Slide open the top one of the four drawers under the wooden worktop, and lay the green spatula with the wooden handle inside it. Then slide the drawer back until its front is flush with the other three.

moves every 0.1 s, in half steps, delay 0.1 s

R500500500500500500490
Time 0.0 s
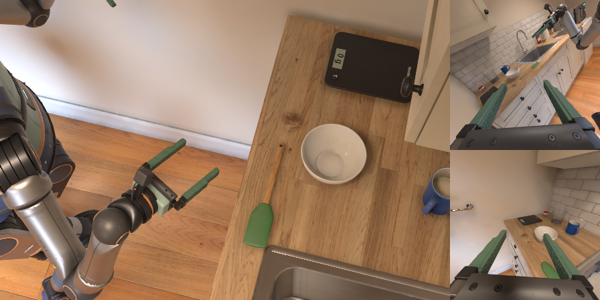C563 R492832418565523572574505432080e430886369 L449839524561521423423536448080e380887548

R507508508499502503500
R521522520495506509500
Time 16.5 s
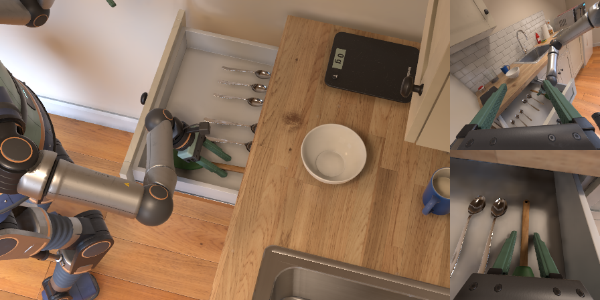C563 R505933460568572486479500402036e467862403 L449839524561521423423536448080e380886548

hold
R498498501
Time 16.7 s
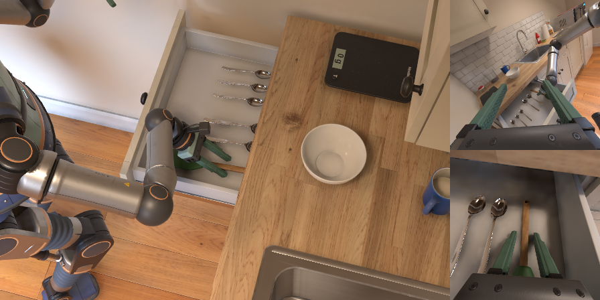C563 R505933460568572486479500402036e467862403 L449839524561521423423536448080e380886548

R488484507500502500500
R474470517
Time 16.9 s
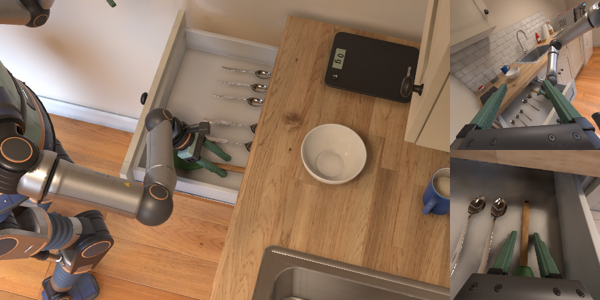C563 R505932460568572486479500402036e467862403 L449839524561521423423536448080e380886548

R462456528501502502500
R451446541501500504500e511480532
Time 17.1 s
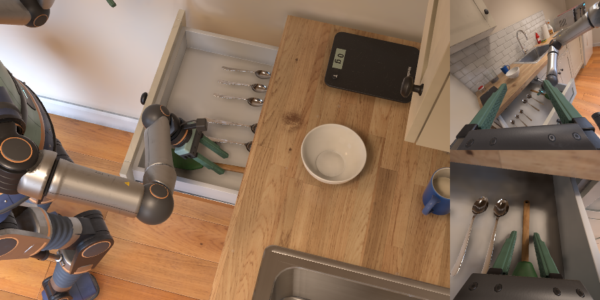C563 R503929461568572485478500402036e467861404 L449839524561521423423536448080e380886548

R444440554501498504500e518460551
R438440561500498504518e519446565
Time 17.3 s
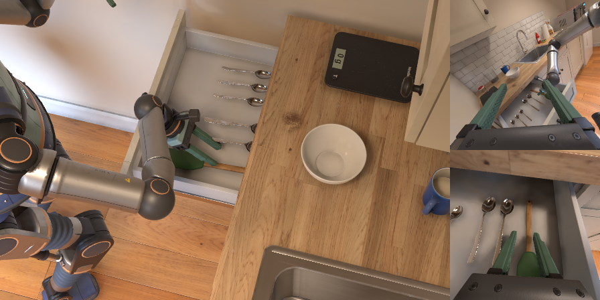C563 R496922467567573486478501402036e469857410 L449839524561521423423536448080e380887548

R433440565500496506500e514438578
R429444566502496506500e507430583
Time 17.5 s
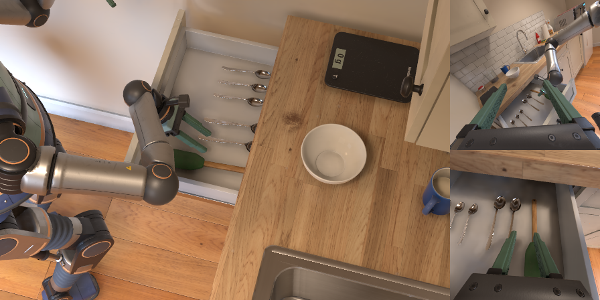C563 R491917472566574486479501402041e470854414 L449839524561521423423536448080e380887548

R425448566502498506500e498436587
R420454566502498506500e489446586
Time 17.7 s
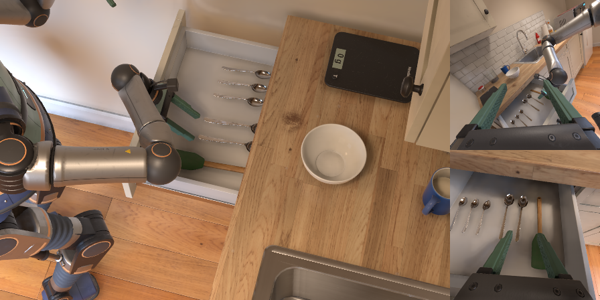C563 R481909480565575488481501402054e470843427 L449839524561521423423536448080e380886548

R415460563504498505500e479444590
R414466560503498503500e469448590
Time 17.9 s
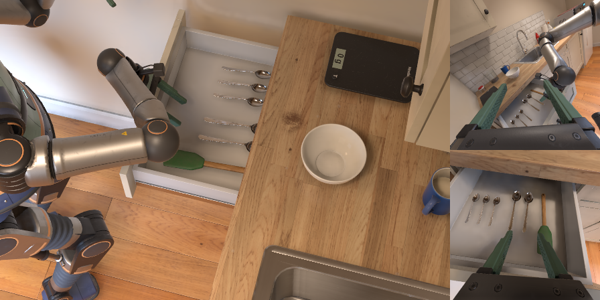C563 R475905486564576489482501402054e470840432 L449839524561521423423536448080e380887548

R413478558503498503500e459456591
R415494557503498501500e455480587
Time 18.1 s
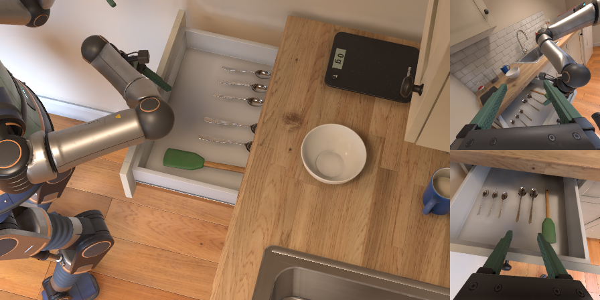C563 R465902492563577491482502402054e466834442 L449839524561521423423536448080e380887548

R428520552504500500500
R441546547
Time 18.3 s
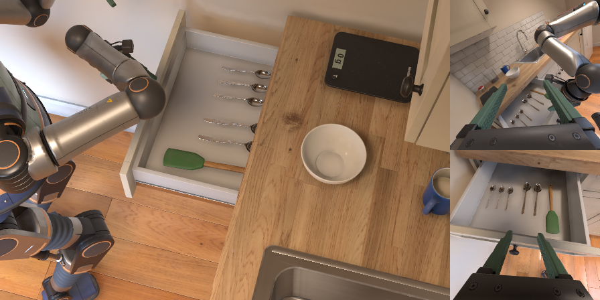C563 R456901498563577492483503401054e461831451 L449839524561521423422536448080e380886548

R461564537502500499500
R476568527
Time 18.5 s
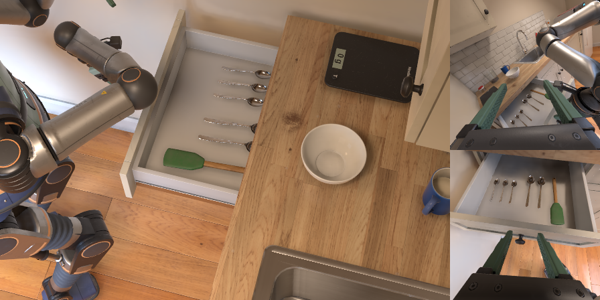C563 R449905503563577492483504402054e457835458 L449839524561521423423536448080e380886547

R489556515
R495542510502500499500
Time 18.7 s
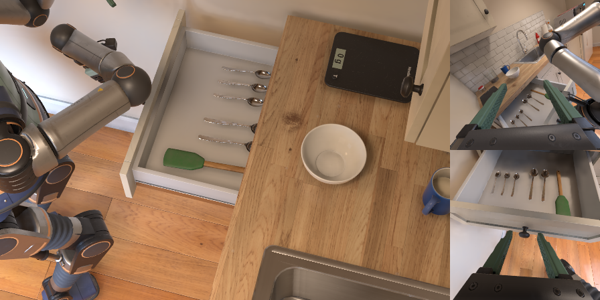C563 R446913506564577492483505402054e453841462 L449839524561521423423536448080e380886547

R500524504
R501510502
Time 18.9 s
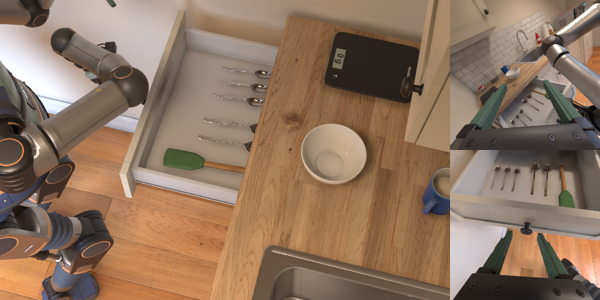C563 R446918507564577493482505402054e452844463 L449839524561521423423536448080e380886548

hold
hold
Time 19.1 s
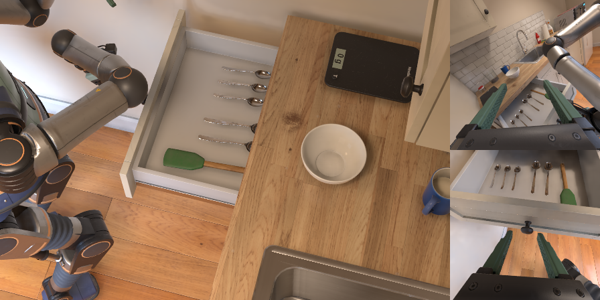C563 R446919508564576493482505402054e452844464 L449839524561521423423536448080e380886548

hold
R506506498
R515520494
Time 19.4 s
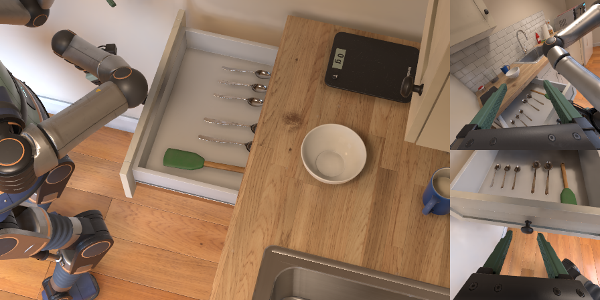C563 R446919508564577493483505402054e452844464 L449839524561521423423536448080e380886548

R522530491
R527534492
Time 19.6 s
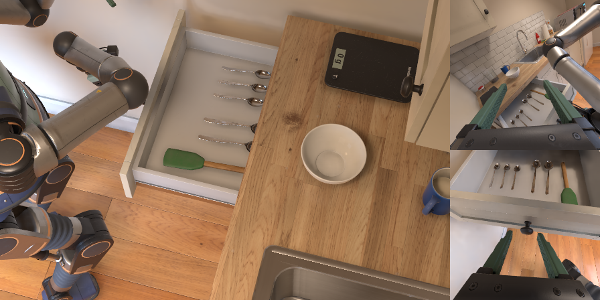C563 R447921507564577493483505402054e452845463 L449839524561521423423536448080e380886548

R525532492498500501500
R519526495
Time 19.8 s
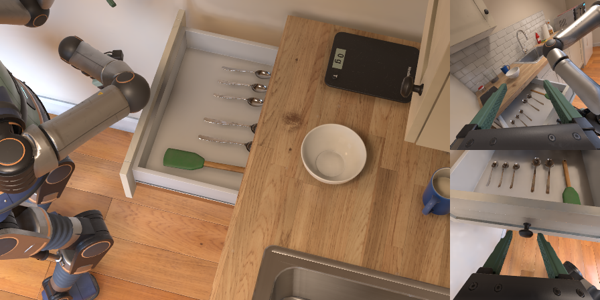C563 R451925506564577493482505402054e453848461 L449839524561521423423536448080e380886548

R513516499500498500460
R506508500500500500460
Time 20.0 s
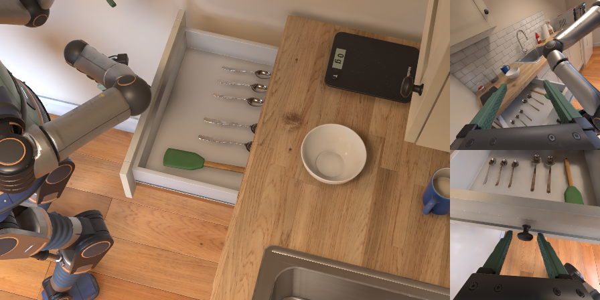C563 R452927506564577492483505402054e453848461 L449839524561521423423536448080e380886548

R502502499500500500460
R500500500500500500460
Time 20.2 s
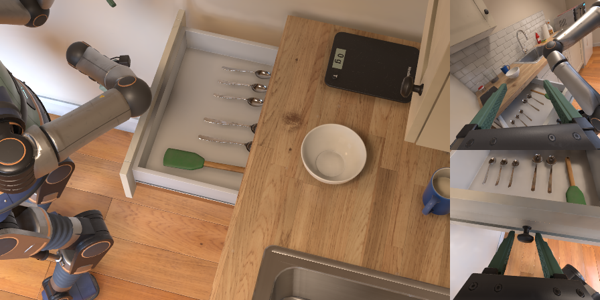C563 R453928506564577492483505402040e453849460 L449839524561521423423536448080e380886548

hold
hold
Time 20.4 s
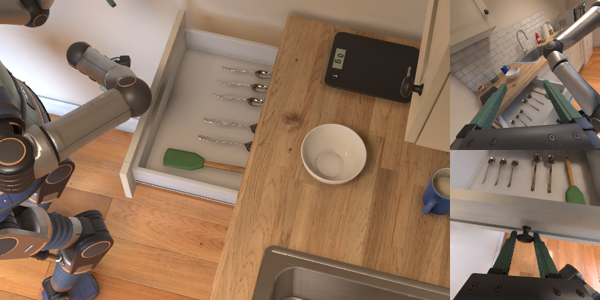C563 R453928505564577492483504402035e453849460 L449839524561521423423536448080e380886548

R508498499
R522498496
R543498489
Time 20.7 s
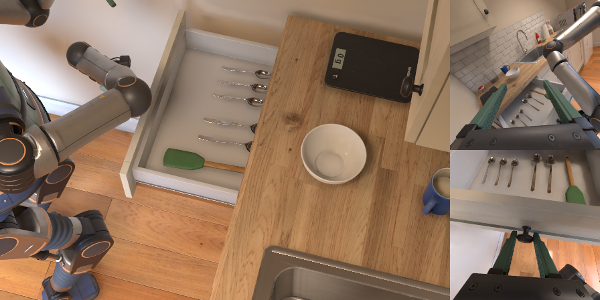C563 R453928505563577492483504402035e454849460 L449839524561521423423536448080e380886548

R562498484
R581498481
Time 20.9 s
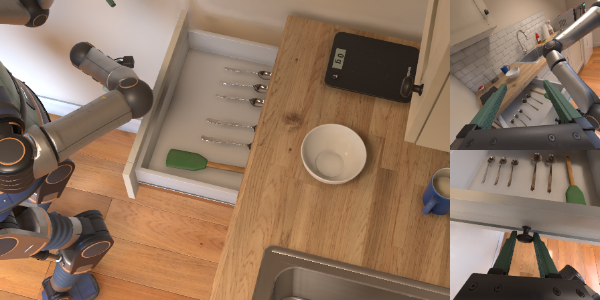C563 R458928504563577492483504402035e457847457 L449839524561521423423536448080e380886548

R593498479
R604498474
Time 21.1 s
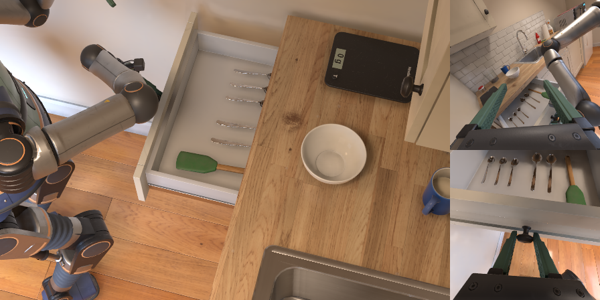C563 R464928503563577492483504402035e458847455 L449839524561521423423536448080e380886548

R612496473
R616496472
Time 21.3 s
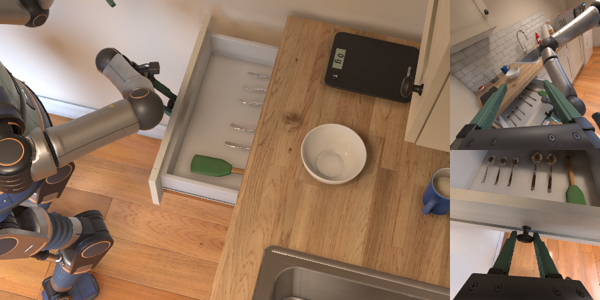C563 R474928500563577492483504402035e462845450 L449839524561521423423536448080e380886548

R620496472
R618496473
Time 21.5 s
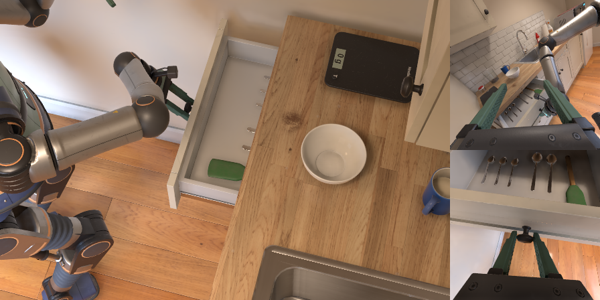C563 R485928497563578492483504402035e465844444 L449839524561521424423536448080e380886547

R616496474
R616494474
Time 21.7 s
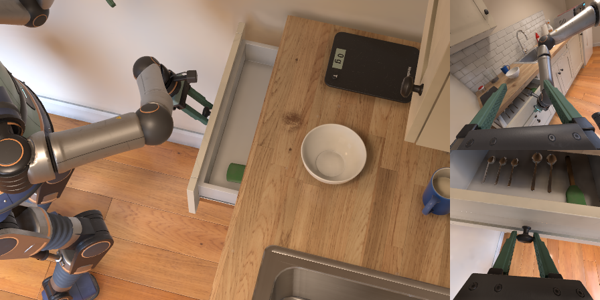C563 R497928495563578492483504402035e467844440 L449839524561521424423536448080e380886547

R612494473
R603494477
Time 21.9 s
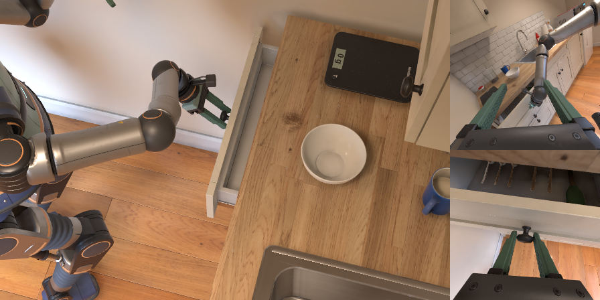C563 R511928491563578492483504402035e468844435 L449839524561521424423536448080e380886548

R589494480
R571494485
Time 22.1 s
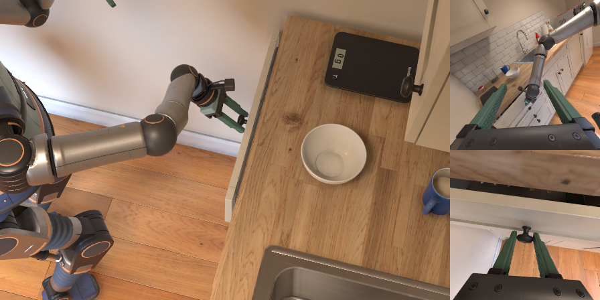C563 R519928489563578492482504402035e469845434 L449839524561521424423536448080e380886548

R558494488
R542494492
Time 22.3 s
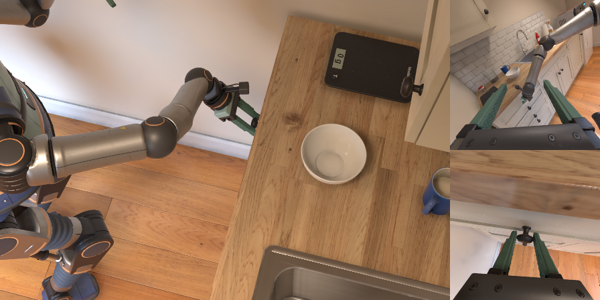C563 R527928487563578492482504402035e468846434 L449839524561521424423536448080e380886548

R528494495
R513494499
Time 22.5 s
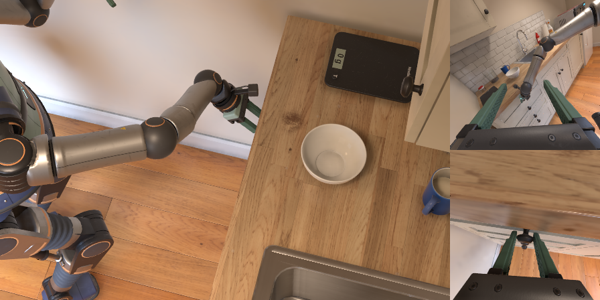C563 R533928486563577492482505402035e468847434 L449839524561521424423536448080e380886548

hold
hold
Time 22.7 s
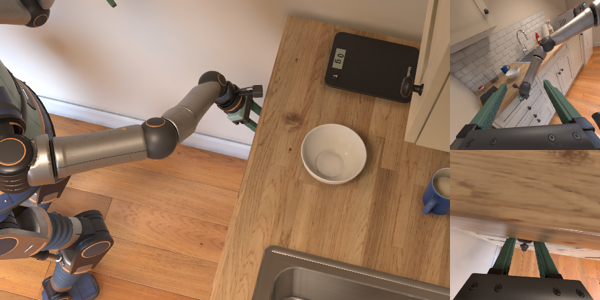C563 R534928485563577492482505402035e468847434 L449839524561521424423536448080e380886548

hold
R500500500500500500500
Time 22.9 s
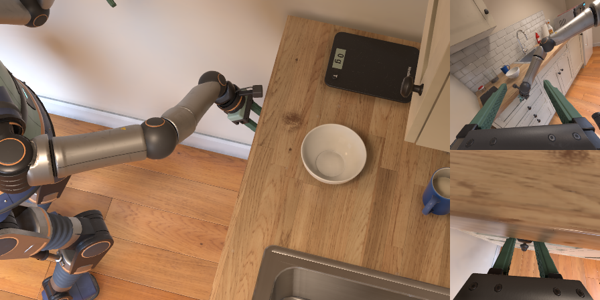C563 R534928485563577492482505402035e468847434 L449839524561521423423536448080e380886548

hold
hold
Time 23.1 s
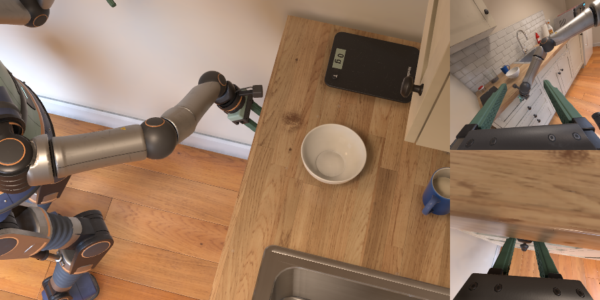C563 R534928485563577492482505402035e468847434 L449839524561521423423536448080e380886548

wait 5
R500500500500500500511
hold
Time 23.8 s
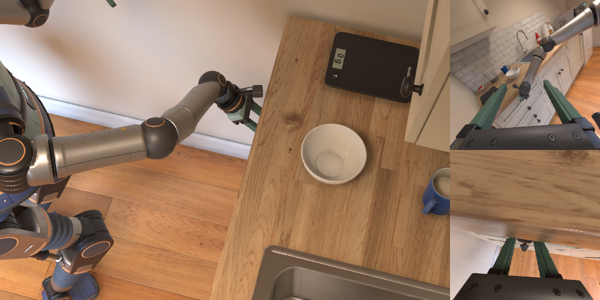C563 R534928485563577492482505402035e468847434 L449839524561521423423536448080e380886547

hold
hold
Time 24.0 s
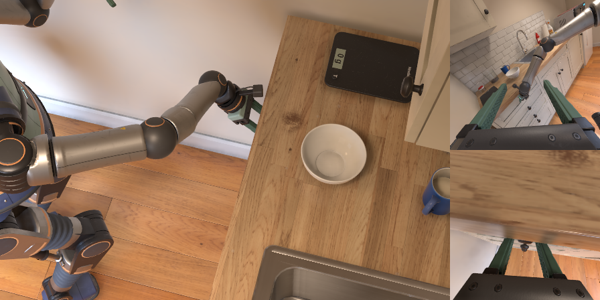C563 R534928486563577492482505402046e468847434 L449839524561521423423536448080e380886547

R496498500500500500534
R484482502
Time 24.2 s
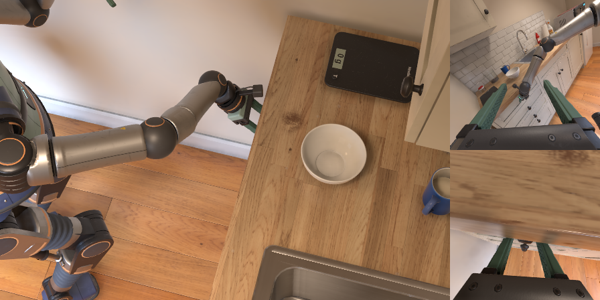C563 R534928486563577492482505402046e468847434 L449839524561521423423536448080e380886547

R468464506
R454452509
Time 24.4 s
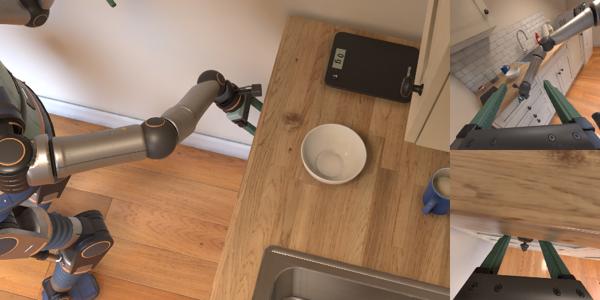C563 R532925486563577492482505402068e469844432 L449839524561521423423536448080e380886547

R446444510
R442442510500500500500
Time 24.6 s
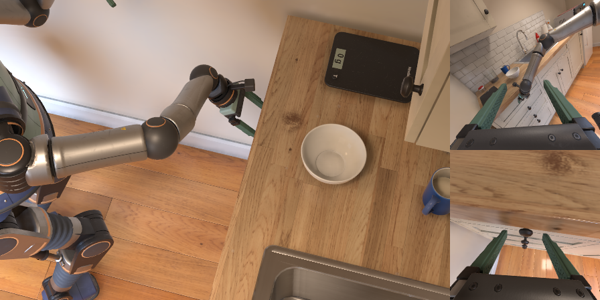C563 R528921487563577493483505402080e470842431 L449839524561521423423536448080e380886547

R443444509
R455454505
